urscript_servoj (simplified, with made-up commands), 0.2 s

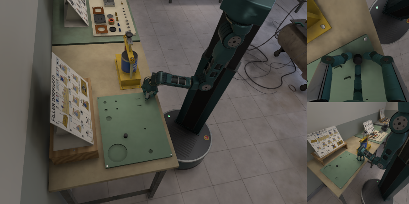R joints 55 -3 102 -30 -73 -130, 226 -301 792, 0 0 -100, 22 98 0, 34, tips 0 -26 153, 22 13 153, -22 13 153. Torso joints 721. Base. Camera 1084 73 1974, -56 -22 -80, -51 85 13
servoj([0.9627, -0.0440, 1.7839, -0.5190, -1.2700, -2.2770])
rq_move(196)
set_thumb([0.000, -0.026, 0.153])
set_index([0.022, 0.013, 0.153])
set_middle([-0.022, 0.013, 0.153])
set_torso([0.721])
set_base([0.000, 0.000, 0.0000])

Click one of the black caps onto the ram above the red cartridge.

servoj([0.9630, -0.0442, 1.7850, -0.5189, -1.2702, -2.2773])
rq_move(216)
set_thumb([0.000, -0.020, 0.153])
set_index([0.017, 0.010, 0.153])
set_middle([-0.017, 0.010, 0.153])
